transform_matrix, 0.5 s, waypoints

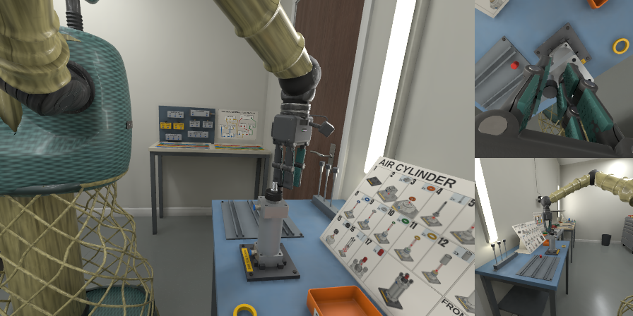R 671 -395 221, 0 0 -100, -83 -56 0, 20. Base. Camera 471 -862 376, 16 96 -22, 99 -15 6
matrix: 0.565 -0.825 -0.002 0.671 -0.825 -0.565 0.000 -0.395 -0.001 0.002 -1.000 0.221; gripper: 0.020
base: 0.000 0.000 0.000

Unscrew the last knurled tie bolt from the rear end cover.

matrix: 0.839 -0.544 -0.002 0.676 -0.544 -0.839 0.000 -0.390 -0.001 0.001 -1.000 0.221; gripper: 0.012
